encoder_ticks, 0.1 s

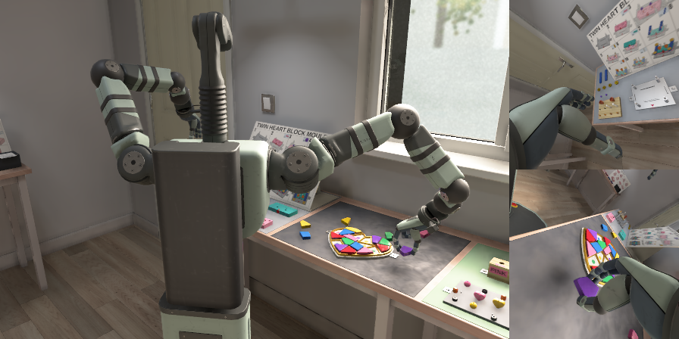R joints 140 55 -71 92 -66 -38 -101, 224 -527 52, 0 -1 -100, 57 82 -1, 28, tips 13 17 104, 20 56 105, 6 58 106, -8 34 51. L joints 155 31 39 108 50 -13 -20, 524 202 307, 0 0 -100, -100 0 0, 81, tips 13 10 103, 18 -89 104, 3 -89 105, -11 -90 102. Torso joints 691. Base. Camera -914 -262 661, 94 16 -31, 16 -99 -2
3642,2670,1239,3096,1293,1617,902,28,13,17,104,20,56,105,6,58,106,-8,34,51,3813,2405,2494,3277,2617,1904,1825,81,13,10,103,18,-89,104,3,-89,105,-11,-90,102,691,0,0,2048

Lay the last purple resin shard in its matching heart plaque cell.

3698,2612,1203,3227,1343,1753,999,13,13,25,103,20,54,105,6,54,104,-8,34,49,3814,2404,2495,3275,2618,1901,1824,81,13,10,103,18,-89,104,3,-89,105,-11,-90,102,690,0,0,2048
